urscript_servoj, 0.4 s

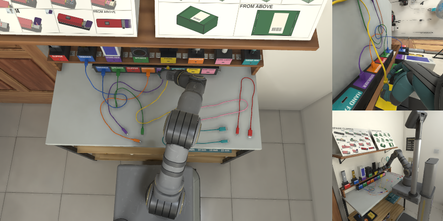R joints 12 37 -3 104 -92 -48 -8, 576 4 129, 70 1 -72, 2 100 3, 3, tips 12 28 90, 16 49 92, 5 38 53. Torso joints 578. Base. Camera 86 -4 1145, 29 1 -96, 2 -100 0
servoj([0.2147, 0.6426, -0.0523, 1.8144, -1.6127, -0.8449, -0.1315])
rq_move(245)
set_thumb([0.012, 0.028, 0.090])
set_index([0.016, 0.049, 0.092])
set_middle([0.005, 0.038, 0.053])
set_torso([0.578])
set_base([0.000, 0.000, 0.0000])

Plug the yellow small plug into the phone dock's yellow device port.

servoj([0.2318, 0.7120, -0.0474, 1.7096, -1.6229, -0.9039, -0.0045])
rq_move(255)
set_thumb([0.014, 0.035, 0.087])
set_index([0.017, 0.041, 0.087])
set_middle([0.006, 0.038, 0.053])
set_base([0.000, 0.000, 0.0001])
